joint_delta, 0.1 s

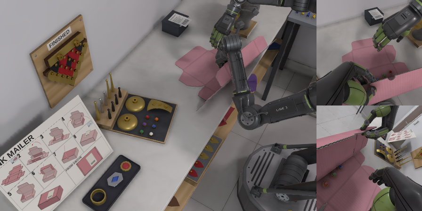R joints 69 29 -66 65 96 -71 -62, 578 -123 150, 8 -3 -100, 4 100 -3, 89, tips 15 -5 124, 20 98 125, 4 99 125, -12 99 122, -28 99 105. L joints 43 16 -31 102 53 -101 54, 463 30 194, -43 -44 -79, -90 14 41, 0, tips 21 -44 121, 30 -56 125, 5 -55 124, -13 -53 121, -28 -56 109. Torso joints 453. Base. Camera 147 1163 1262, 34 -54 -77, -85 -53 0

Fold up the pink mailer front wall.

R500500500499500500500500t500500500i500500500m500500500r500500500l500500500 L400551481700413544540500t497481491i490519490m500500500r500502499l501500500 B500500500
